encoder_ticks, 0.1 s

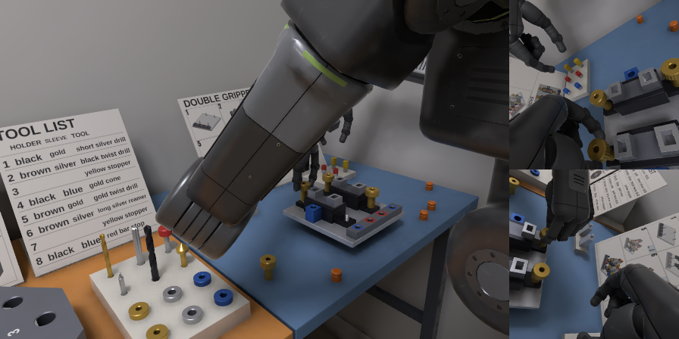R joints 50 27 -41 74 75 -78 -49, 535 -136 152, 0 0 -100, 25 97 0, 21, tips 15 22 124, 15 73 125, 6 44 74, -10 40 66, -22 39 60. L joints 34 21 -48 98 45 -68 -9, 443 16 98, 2 0 -100, -53 85 -1, 8, tips 5 -30 125, 24 -61 125, 7 -45 69, -10 -42 62, -21 -40 56. Torso joints 396. Base. Camera -187 456 425, 84 -42 -36, -46 -88 -4
2617,2352,1586,2885,2901,1162,1488,21,15,22,124,15,73,125,6,44,74,-10,40,66,-22,39,60,2436,2292,1506,3168,2558,1272,1943,8,5,-30,125,24,-61,125,7,-45,69,-10,-42,62,-21,-40,56,396,0,0,2048

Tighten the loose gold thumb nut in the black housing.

2617,2352,1586,2884,2901,1162,1488,21,15,22,124,15,72,125,6,44,74,-10,40,66,-21,39,60,2437,2292,1506,3165,2559,1273,1942,0,11,-54,121,21,-41,119,7,-45,69,-10,-42,61,-21,-40,56,396,0,0,2048
